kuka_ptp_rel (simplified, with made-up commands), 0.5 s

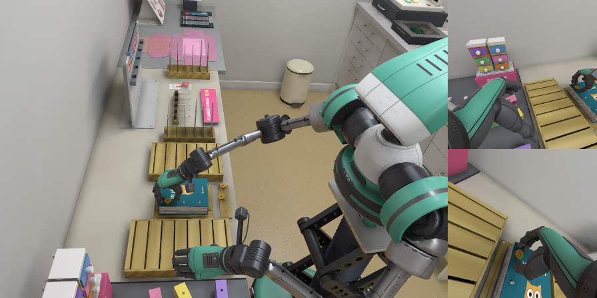R joints 50 31 -49 83 22 -74 52, 615 -197 39, 0 -1 -100, 97 -24 0, 30, tips 14 25 124, 24 70 125, 6 69 125, -10 42 58, -22 41 53. L joints 31 24 -14 107 44 -78 37, 547 114 171, 1 -56 -83, -100 0 -1, 96, tips 15 12 123, 21 -106 124, 4 -106 125, -13 -107 122, -28 -104 102. Torso joints 300. Base. Camera 640 632 1001, -18 -73 -65, -98 16 9

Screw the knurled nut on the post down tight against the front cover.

R: PTP_REL {A1 6.08, A2 4.07, A3 -1.23, A4 -13.94, A5 46.14, A6 13.36, A7 -72.26}
R: GRIP(25.6)
R: SET_thumb({thumb_x 0.8, thumb_y 7.3, thumb_z -0.8})
R: SET_index({index_x 0.1, index_y -3.3, index_z -0.7})
R: SET_middle({middle_x 0.1, middle_y -3.1, middle_z -0.7})
R: SET_ring({ring_x 0.1, ring_y -2.2, ring_z 7.3})
R: SET_little({little_x 0.5, little_y -2.4, little_z 6.7})
